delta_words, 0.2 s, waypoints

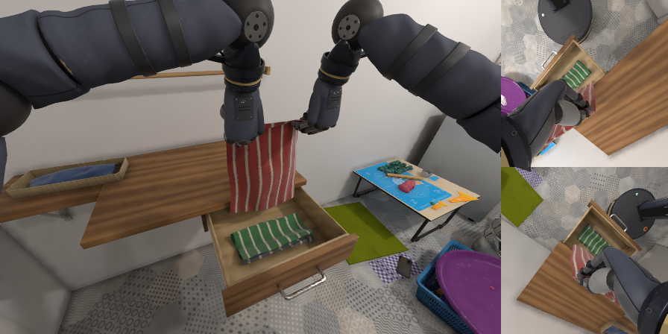R 146 168 478, -33 57 75, 22 82 -52, 0, tips 13 40 124, 21 49 125, 4 49 126, -13 48 122, -28 49 109. L -48 168 399, -23 58 79, -16 -82 55, 0, tips 14 -42 124, 22 -49 125, 3 -47 126, -12 -47 121, -28 -49 110. Base. Head 0 33. Camera 1219, 0 54 84, 100 0 0

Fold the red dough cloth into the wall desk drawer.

R down 1 near 1 cw 1 open 1t507535481i498480490m500489494r500500500l500500500 L right 1 away 1 tipaway 0t506466481i497520490m503509494r500500500l500499500
